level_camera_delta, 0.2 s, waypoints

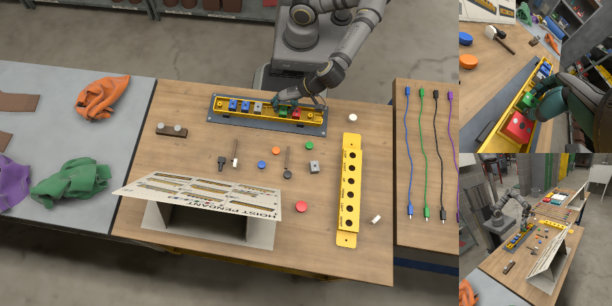R 118 990 563, -8 99 -10, -98 -6 20, 29, tips 13 18 105, 20 60 105, 6 60 105. Base. Camera 1035, -6 92 38, 100 7 0

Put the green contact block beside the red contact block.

R500500500500500500501t500499500i500500500m500500500 B500500500
